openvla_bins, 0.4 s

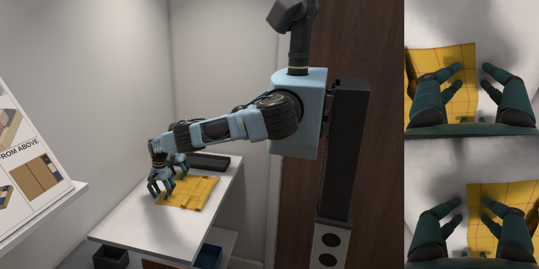R -115 192 1397, 3 93 37, 94 11 -33, 34, tips 18 -25 131, 19 25 131, -19 25 131, -19 -25 131. L -169 252 1249, 3 93 36, -94 -10 33, 34, tips 19 25 131, 19 -25 131, -19 -25 131, -19 25 131. Base. Camera 702, -3 -93 -37

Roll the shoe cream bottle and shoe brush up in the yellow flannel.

128 127 128 128 128 128 52 128 133 128 128 124 128 128 125 128 128 133 128 128 128 128 128 128 128 53 128 123 128 128 132 128 128 133 128 128 124 128 128 128 128
